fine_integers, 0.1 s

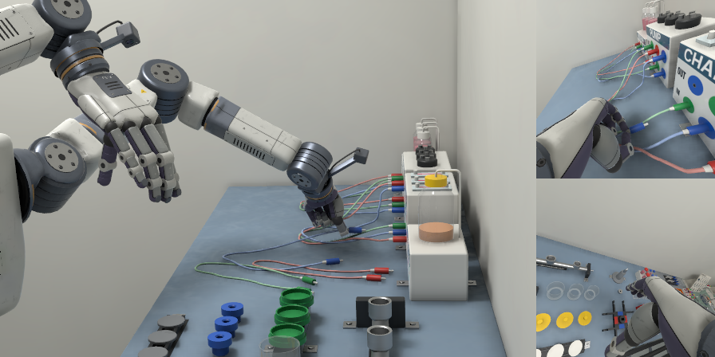R 445 77 345, 0 0 -100, 100 0 0, 96, tips 15 -12 123, 21 106 124, 4 106 125, -13 107 122, -28 104 102. L 235 825 29, 24 23 -94, 68 -73 0, 0, tips 17 -37 106, 19 -52 108, 7 -44 64, -10 -41 57, -21 -41 52. Base. Camera 1240 -638 614, -61 75 -25, 78 62 -5
44465,7676,34477,-22205,-22217,11,9600,1495,-1203,12307,2111,10564,12425,395,10632,12533,-1254,10667,12163,-2814,10436,10223,23510,82537,2858,-27703,-10960,-4775,0,1748,-3712,10586,1902,-5249,10772,660,-4365,6406,-985,-4078,5738,-2150,-4095,5183,0,0,0

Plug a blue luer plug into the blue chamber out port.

44460,7668,34479,-22204,-22217,7,9600,1492,-1200,12307,2113,10562,12425,393,10631,12533,-1256,10666,12164,-2815,10434,10224,23507,82775,5973,-27772,-10831,-4784,0,1778,-4177,10389,2002,-4648,10472,659,-4463,6300,-996,-4083,5724,-2122,-4108,5135,-3,4,0
